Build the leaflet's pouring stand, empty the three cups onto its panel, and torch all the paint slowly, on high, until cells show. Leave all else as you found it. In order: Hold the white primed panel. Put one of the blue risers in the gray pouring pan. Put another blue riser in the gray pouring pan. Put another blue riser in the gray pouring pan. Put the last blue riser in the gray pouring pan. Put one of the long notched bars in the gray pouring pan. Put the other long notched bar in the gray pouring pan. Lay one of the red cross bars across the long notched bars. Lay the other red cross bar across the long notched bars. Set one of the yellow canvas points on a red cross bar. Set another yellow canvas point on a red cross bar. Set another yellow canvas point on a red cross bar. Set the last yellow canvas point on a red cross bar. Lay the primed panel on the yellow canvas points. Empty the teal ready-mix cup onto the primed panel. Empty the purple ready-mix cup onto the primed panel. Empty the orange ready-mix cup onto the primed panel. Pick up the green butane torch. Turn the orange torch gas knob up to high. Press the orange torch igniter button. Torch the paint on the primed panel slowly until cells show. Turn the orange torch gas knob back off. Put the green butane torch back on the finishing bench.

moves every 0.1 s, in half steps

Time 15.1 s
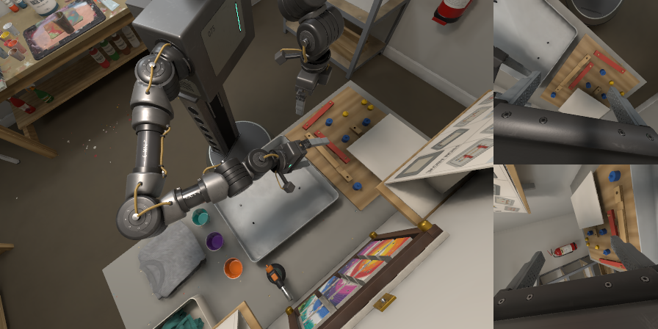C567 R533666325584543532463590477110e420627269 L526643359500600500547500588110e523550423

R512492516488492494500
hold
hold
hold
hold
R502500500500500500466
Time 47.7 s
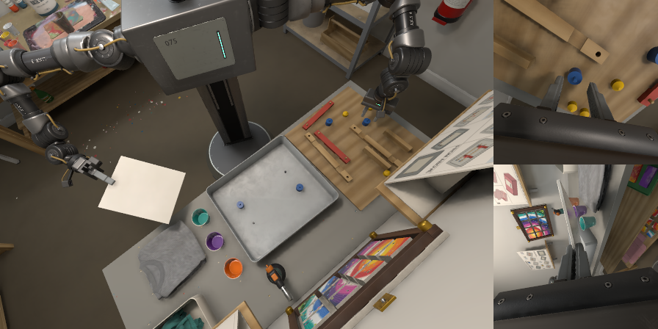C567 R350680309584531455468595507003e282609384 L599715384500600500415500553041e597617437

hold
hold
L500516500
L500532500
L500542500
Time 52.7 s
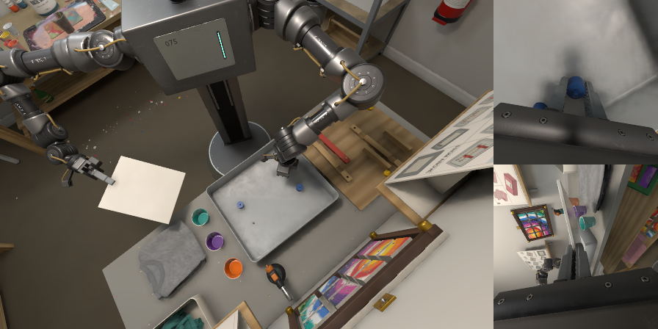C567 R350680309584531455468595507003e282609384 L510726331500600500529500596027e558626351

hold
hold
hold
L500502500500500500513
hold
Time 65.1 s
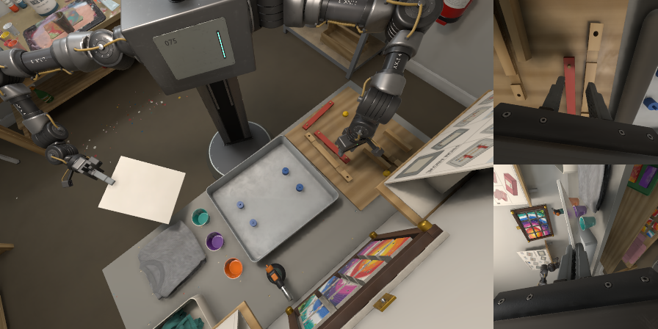C567 R350680309584531455468595507003e282609384 L567707342500600500408500460036e590612391

L592522564500478500500
L594524564500478500500
L590524562500478498500
L580520556500480498500
L566516546500484500500
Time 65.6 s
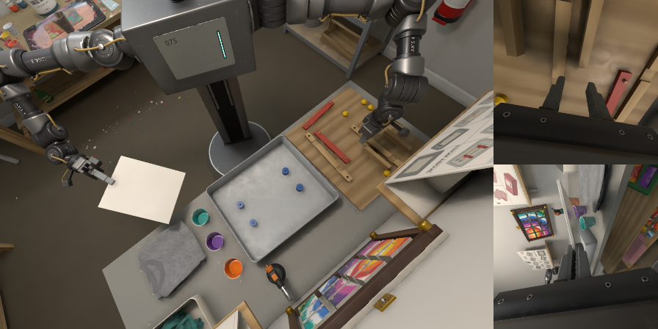C567 R350680309584531455468595507003e282609384 L592713359500600500419500441036e596615411

L548510532500488500500
L528506518500492498500
L514502508
hold
L500500500500500500500
hold
L500502500
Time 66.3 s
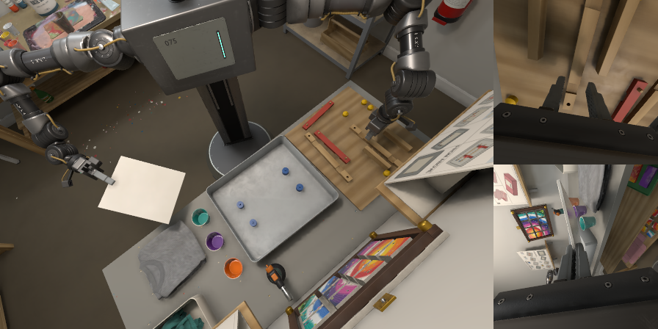C567 R350680309584531455468595507003e282609384 L598715363500600500422500437036e597616416

L500514502
L500528502
L500538500
L500544500
L500538500
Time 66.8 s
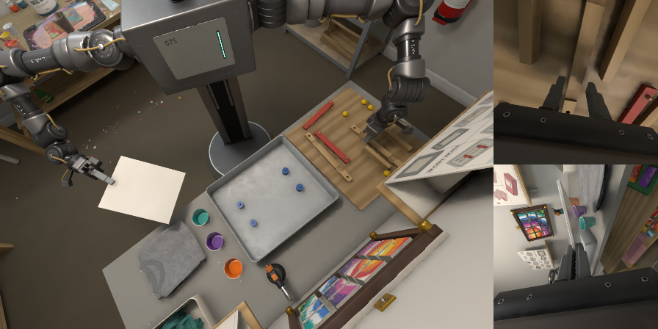C567 R350680309584531455468595507003e282609384 L598722363500600500422500437036e596619414

L500528500
L500516500
L498506500500500500464
hold
L500498500
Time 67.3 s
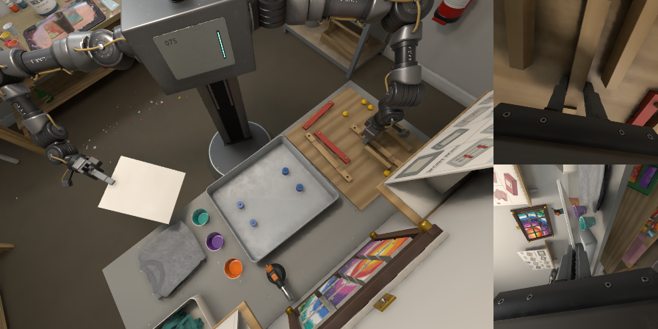C567 R350680309584531455468595507003e282609384 L597726363500600500422500437028e596621412

hold
hold
L500486500
L500470500
L500450500
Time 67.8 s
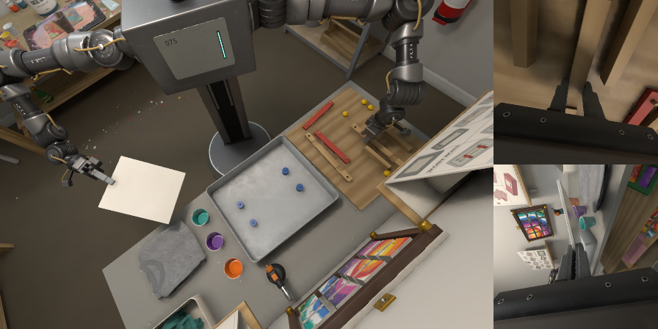C567 R350680309584531455468595507003e282609384 L598723363500600500422500437023e596620413

L496438500
L478440486500512500500
L454448470500526500500
L434456454500536500500
Re500502500 L420460446500542500500e490476442
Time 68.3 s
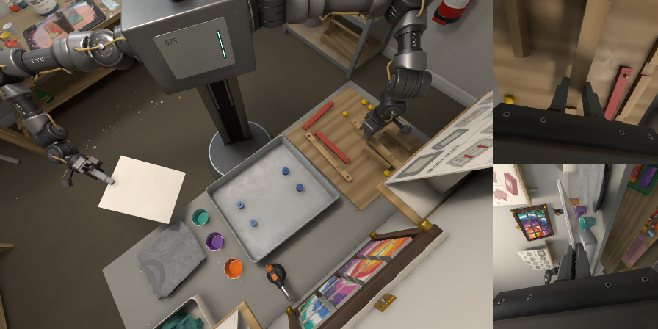C567 R350680309584531455468595507003e282609384 L589709358500600500413500450023e596615412

L414466442502544500500
L414472442502546500500
L412482442500546502500
L412492440500544502500
L410498440500544500500
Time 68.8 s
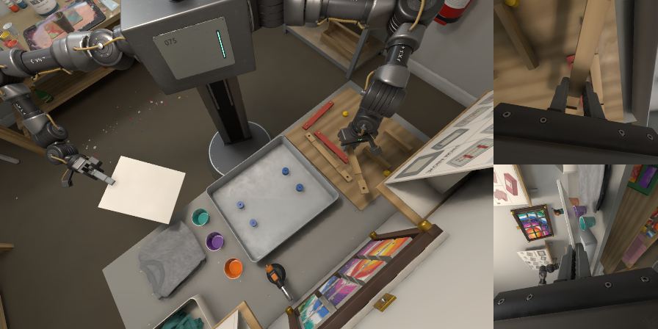C567 R350680309584531455468595507003e282609384 L567703342500600500401500489023e590611392

L410500438500544500500e458492412
Re500500500 L410500440500546502500e454490416
L412498440500546502500e446492416
L410498438498546500500
L412500440498544500500
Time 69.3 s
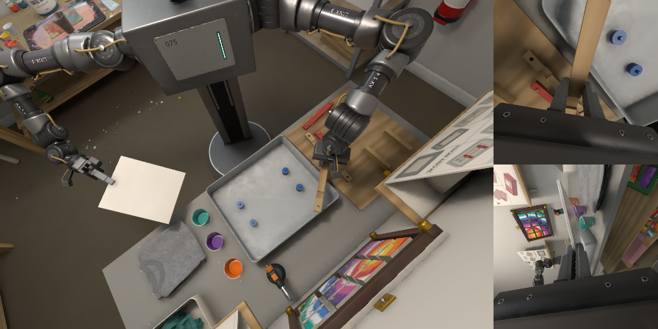C567 R350680309584532455468595507003e282609384 L545703328500600501404500526023e577609369

L412498440498544500500
L412500442500544500500
L414508442500546500500
L420520446500548502500
L442538462500544502500
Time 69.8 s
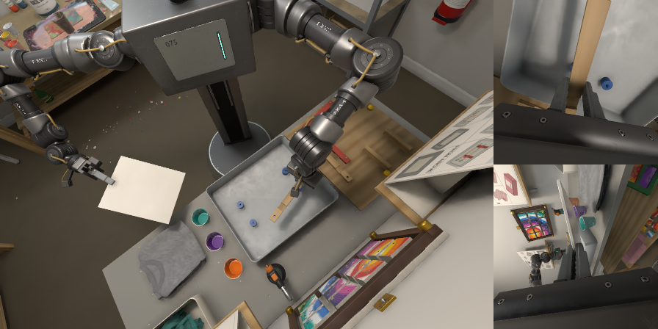C567 R350680309584531455468595507003e282609384 L520705311500600501425500567023e558610350

L468550478498536500500
L488544492498526500500
L498530498498516500500
L500514500
L502504502
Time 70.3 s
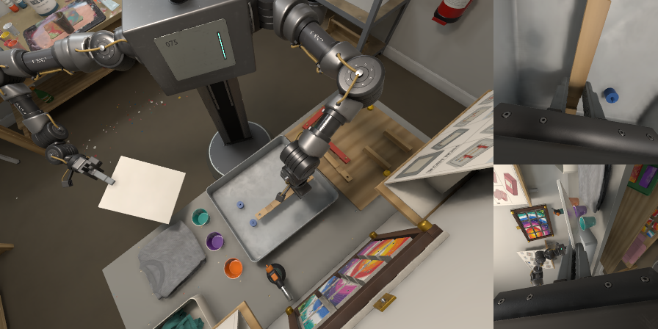C567 R350680309584531455468595507003e282609384 L516714308500600500441500581023e552616346

hold
hold
L490500494
L478504484
L466506476
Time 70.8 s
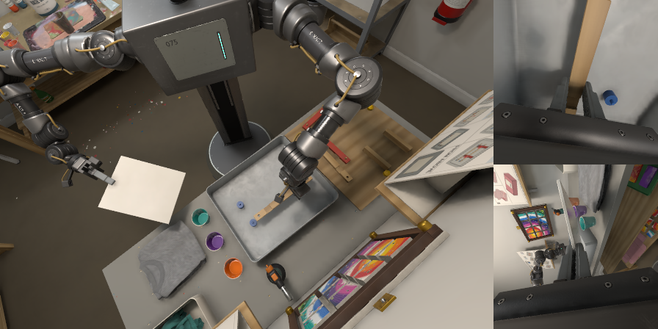C567 R350680309584531455468595507003e282609384 L514715306500600500441500581023e550616345

L462506472
L472512480e466502484
L484518490e478510488
L496522496500500502500e490516494
L500524500
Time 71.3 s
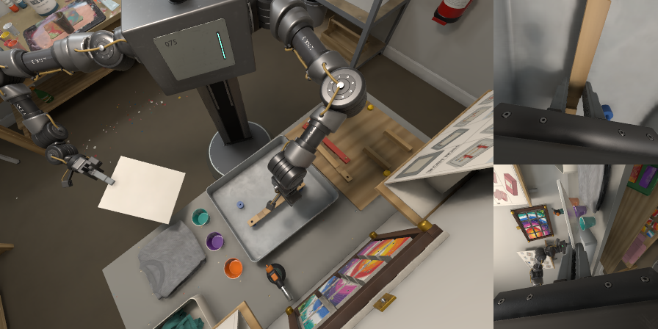C567 R350680309584531455468595507003e282609384 L508718302500600500441500581023e543619341

L500520500
L500518500
hold
hold
hold
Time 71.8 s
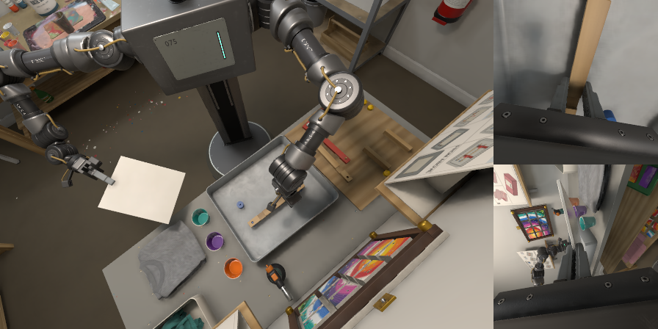C567 R350680309584531455468595507003e282609384 L508722302500600500441500581023e542621341

L500500502500500500513
hold
L500500500
hold
L500498500
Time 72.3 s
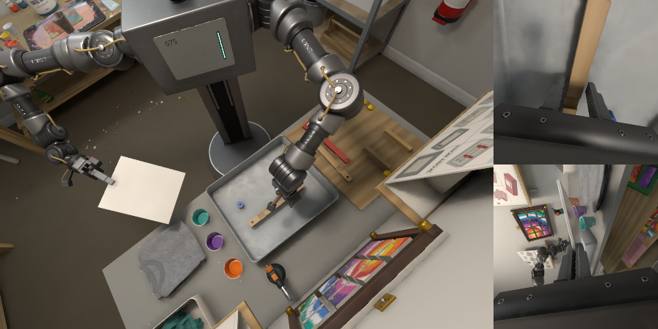C567 R350680309584531455468595507003e282609384 L508722302500600500441500581036e542621341

L500486500
L504468502500498500500
L518446512500486500500
L534432528500472500500
L556440542500454500500
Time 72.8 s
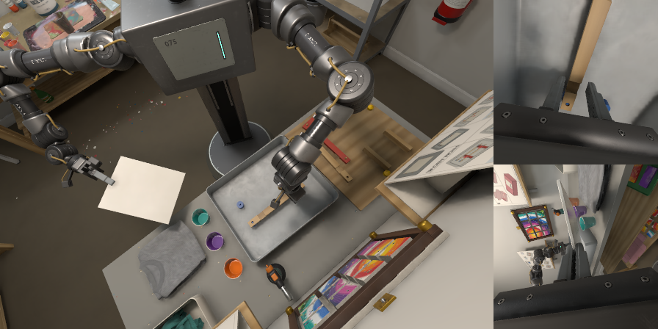C567 R350680309584531455468595507003e282609384 L511712304500600500433500574036e548615344

L572456554500442500500
L580470562502434500500
L582474562502434500500e580480564
L582482562500434500500e568472564
L580490562500434500500e566478568
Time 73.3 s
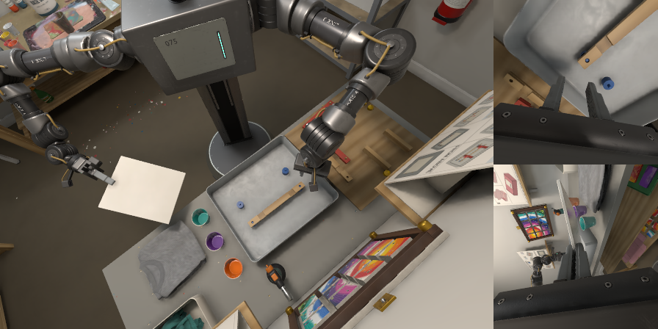C567 R350680309584531455468595507003e282609384 L531703319500600500404500527036e569609360

L580500562500432500500
L582508562502432500500
L578522558502434500500
L568534552500436500500
L554544542500444500500
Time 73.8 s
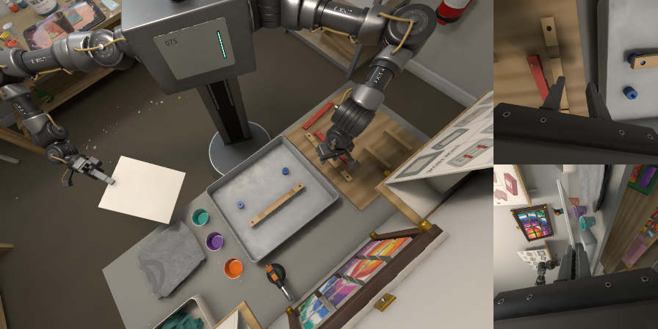C567 R350680309584531455468595507003e282609384 L550706333500600500404500473036e584612379

L542542532500456500500
L526534520500470500500
L516522512500480498500
hold
L502502502
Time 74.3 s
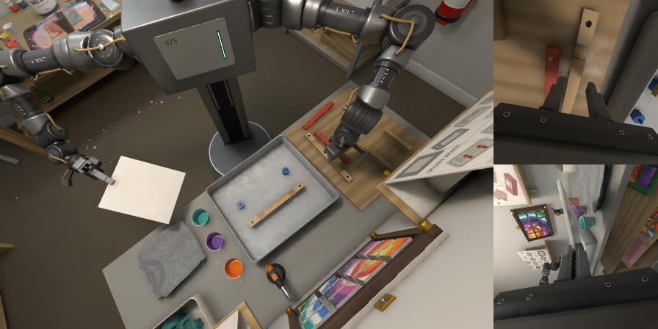C567 R350680309584531455468595507003e282609384 L558715340500600500417500444036e587617385

hold
hold
L500514500
L502530500
L502542500
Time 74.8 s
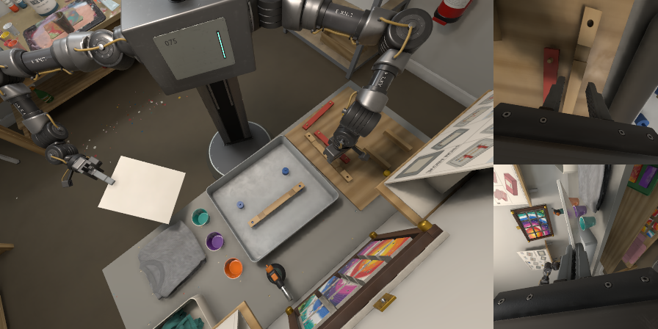C567 R350680309584531455468595507003e282609384 L558719340500600500417500444036e587619384

L500542500
L500538500
L500528500
L500514500
L500504502500500502464
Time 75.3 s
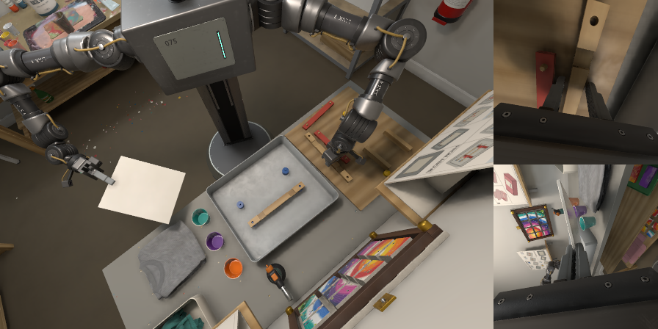C567 R350680309584531455468595507003e282609384 L558726340500600500417500444036e586624383

hold
L500500500500500500500
hold
L500498500
L500484500
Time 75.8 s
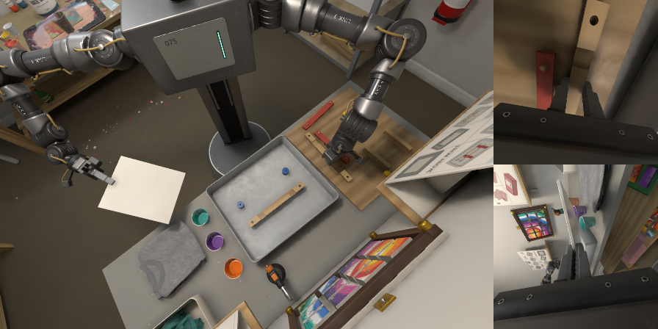C567 R350680309584531455468595507003e282609384 L558726340500600500417500444023e586624383

L500468500
L500450500
L500436502500496500500
L498424500500484500500
L494422498500470500500
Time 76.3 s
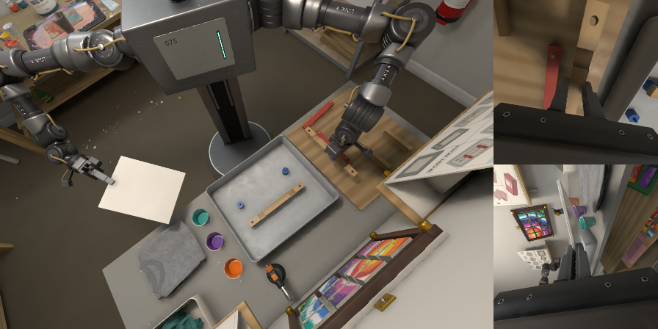C567 R350680309584531455468595507003e282609384 L558710340500600499422500438023e588617386

L476440490502456500500
L452460478502448500500e480468460
L428482466502444500500e460472432
L416492460500442500500e456484428
L410498460500442500500e450500426
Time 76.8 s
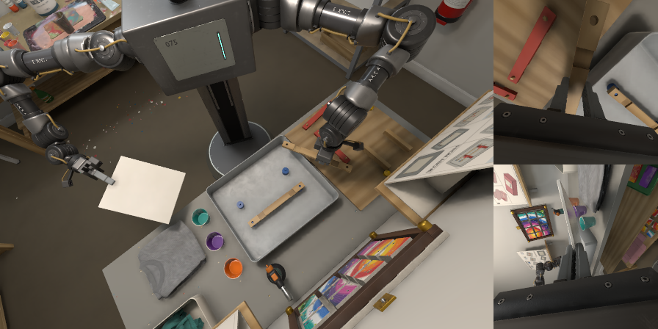C567 R350680309584531455468595507003e282609384 L542703332500600500460500409023e581610375

L410500460500444502500e446496428
L412502460500444502500e436488426
L412500460500442500500
L412498458500442500500
L412502460500442500500
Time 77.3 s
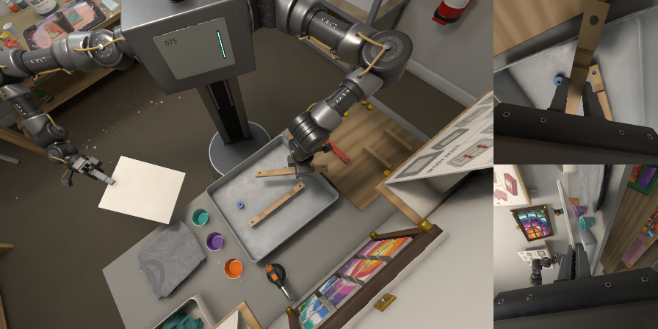C567 R350680309584531455468595507003e282609384 L519703322500600500510500401023e565610356

L422510464500442500500
L432524470498442500500e438514456
L456540480498448500500e456512468
L474548488498454502500e472520480
L490540496500466502500e488526492
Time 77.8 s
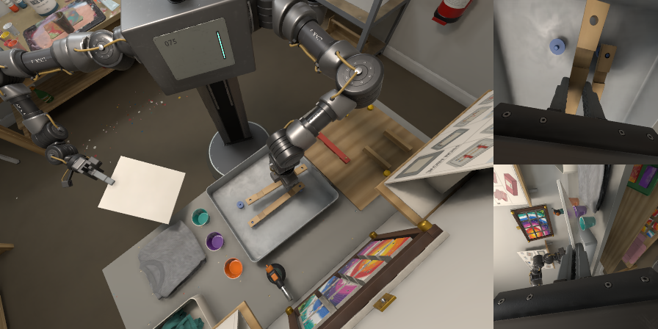C567 R350680309584531455468595507003e282609384 L506712316500600500554500416023e551614346

L498528498500480502500e496526496
L502512500500492500500
hold
hold
hold
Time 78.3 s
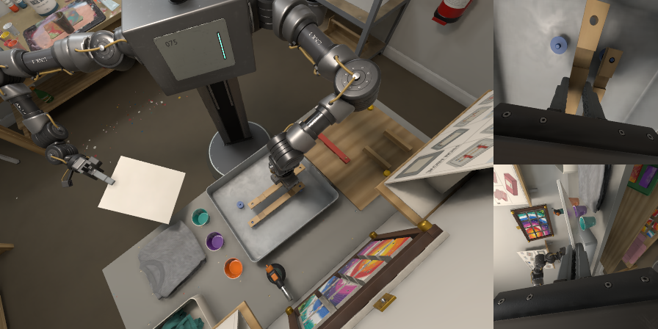C567 R350680309584531455468595507003e282609384 L506714316500600500559500419023e551617345

L484502502
L466504506
L446506508
L440506508
L448510508
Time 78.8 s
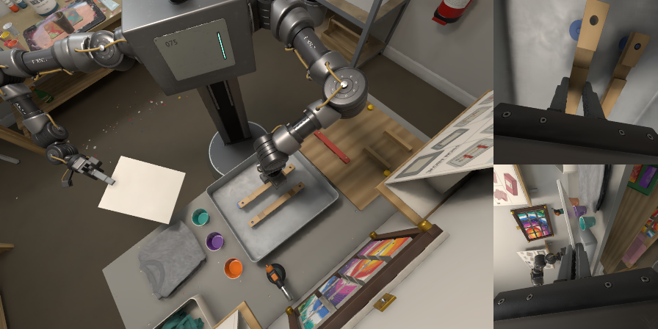C567 R350680309584531455468595507003e282609384 L495716317500600500559500419023e544619342

L466514506
L486520504
L498524502
L500524500
L500520500
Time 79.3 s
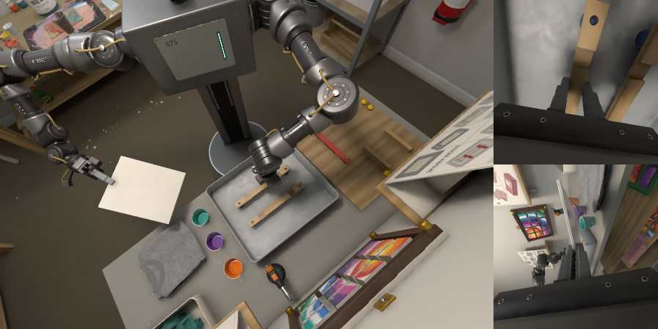C567 R350680309584531455468595507003e282609384 L492721318500600500559500419023e540624341

L500512500
L500504500498498500500
hold
hold
L502502500500500500513
hold
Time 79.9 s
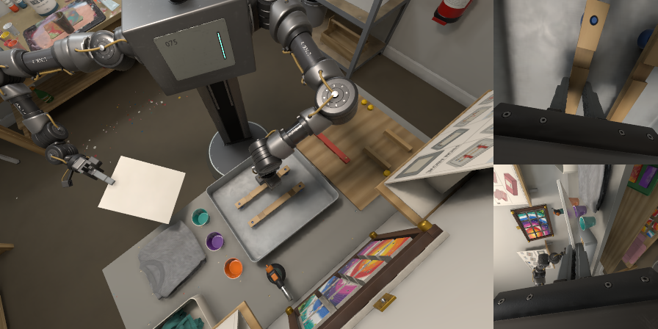C567 R350680309584531455468595507003e282609384 L491722317500600500559500419023e540625341

hold
hold
L500496502
L500484502
L502468502500502500500e502470498
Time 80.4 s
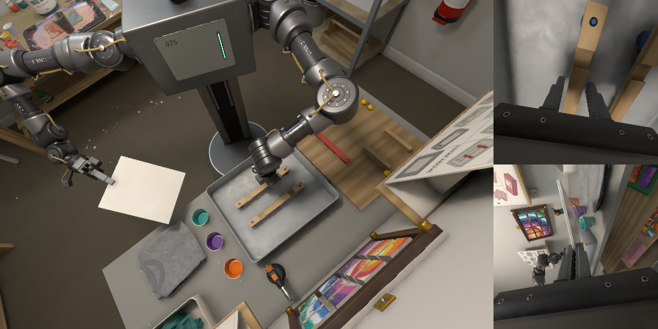C567 R350680309584531455468595507003e282609384 L492720318500600500559500419036e541624341

L518446508500512500500
L540434520500524500500
L566442534500540500500
L584458546502552500500
L594470550502558500500
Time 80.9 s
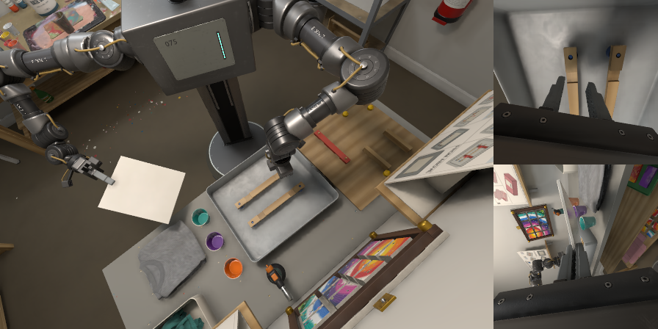C567 R350680309584531455468595507003e282609384 L504707324500600499536499407036e553612347

L594476550502558500500
L594482550500558500500e578474568
L594486550500558500500
L596494552500560500500
L596502552502560500500
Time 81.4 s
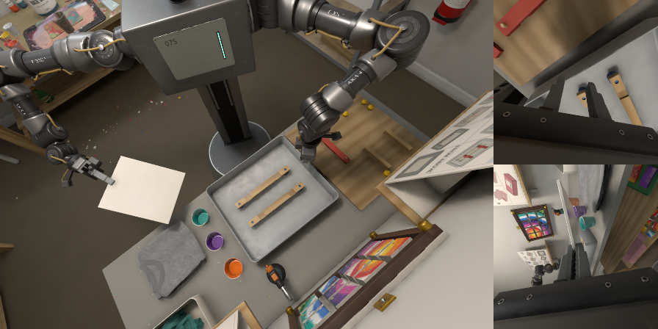C567 R350680309584531455468595507003e282609384 L531703339500600500478500402036e575607366

L596510550500560500500
L592520548500560500500e554508584
L588532546500558498500e546512578
L582538544500556498500e538518572
L572538538500548500500
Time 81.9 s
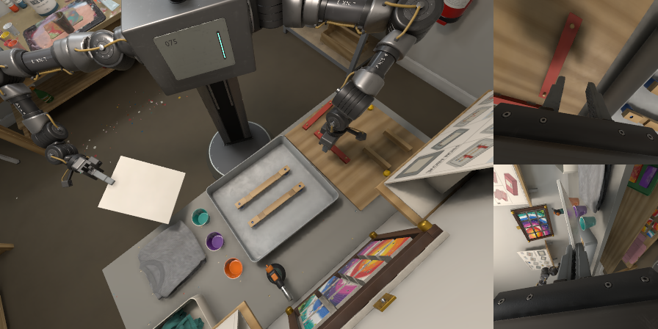C567 R350680309584531455468595507003e282609384 L554710351500600500433500426036e589610388

L558534530500540500500
L538524520500528500500e516524538
L522514512500516498500e512520524
L510506506500508498500
hold
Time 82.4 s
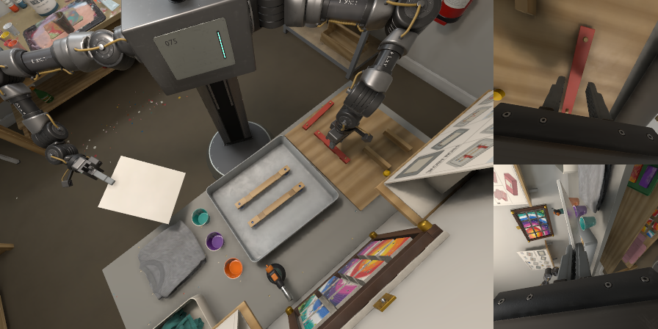C567 R350680309584531455468595507003e282609384 L561715355500600500420500440036e592614397

hold
hold
L500514500
L500530500
L502542500
L500542498
